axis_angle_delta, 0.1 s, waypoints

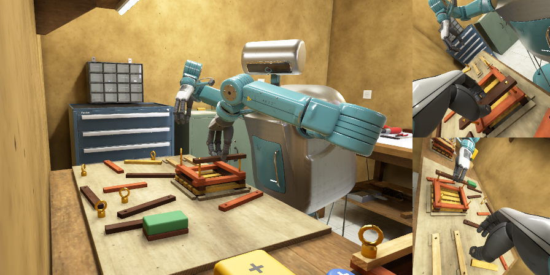R 447 -159 198, 0 0 -100, 69 73 0, 35, tips 15 22 124, 21 72 125, 4 72 125. L 438 170 130, -1 -2 -100, -11 99 -2, 17, tips 15 -31 124, 21 -63 125, 4 -64 125. Base. Camera 788 960 338, -35 -92 -18, -93 36 1

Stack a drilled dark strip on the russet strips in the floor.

right position: 0.0 0.1 0.1; rotation: -0.40 0.04 0.92 0.8; thumb: 0.0 0.0 0.0; index: 0.0 0.0 0.0; middle: 0.0 -0.1 0.0
left position: -0.1 0.0 -1.7; gripper: 0.3; thumb: 0.1 -1.1 -0.3; index: 0.0 0.8 -0.2; middle: 0.0 0.4 -0.1
base: 0.0 0.0 0.0
